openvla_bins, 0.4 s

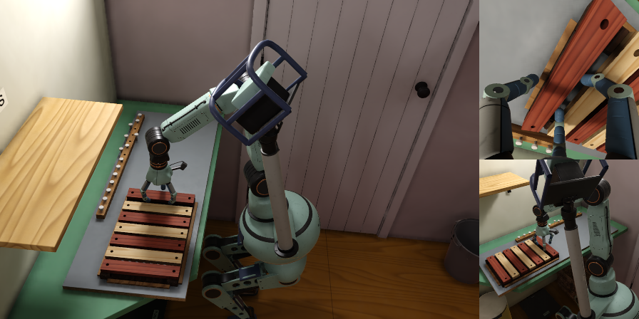R -286 131 1665, -7 76 65, -7 65 -76, 76, tips 0 -45 147, 40 24 147, -40 24 147. Base. Camera 1262, 6 -76 -65

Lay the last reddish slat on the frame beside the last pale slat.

128 127 117 98 126 127 130 128 128 128 128 128 128 128 128 128 128 128 128
